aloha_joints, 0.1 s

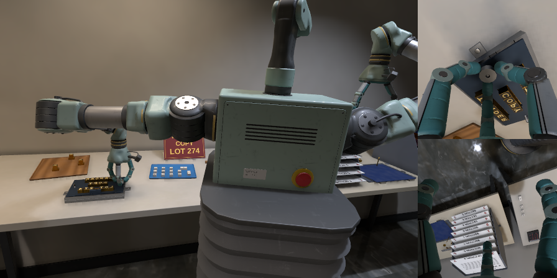R joints 145 68 -106 111 -124 155 101, 326 -383 412, 0 0 -100, 51 86 0, 142, tips 0 -82 147, 71 41 147, -71 41 147. L joints -61 86 43 109 -124 88 -173, 309 533 44, 0 0 -100, -96 -27 0, 27, tips 0 21 146, 17 -10 146, -20 -11 147. Torso joints 412. Base. Camera -565 120 519, 96 6 -29, 8 -99 6
[-1.066, 1.493, 0.752, 1.911, -2.164, 1.530, -3.014, 0.19, 0.000, 0.021, 0.146, 0.017, -0.010, 0.146, -0.020, -0.011, 0.147, 2.534, 1.194, -1.848, 1.935, -2.156, 2.710, 1.769, 1.00, 0.000, -0.082, 0.147, 0.071, 0.041, 0.147, -0.071, 0.041, 0.147, 0.412, 0.000, 0.000, 0.000]

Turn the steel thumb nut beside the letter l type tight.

[-1.039, 1.487, 0.739, 1.913, -2.170, 1.549, -2.711, 0.19, 0.000, 0.020, 0.146, 0.017, -0.010, 0.146, -0.020, -0.011, 0.146, 2.534, 1.194, -1.848, 1.935, -2.156, 2.710, 1.769, 1.00, 0.000, -0.082, 0.147, 0.071, 0.041, 0.147, -0.071, 0.041, 0.147, 0.412, 0.000, 0.000, 0.000]
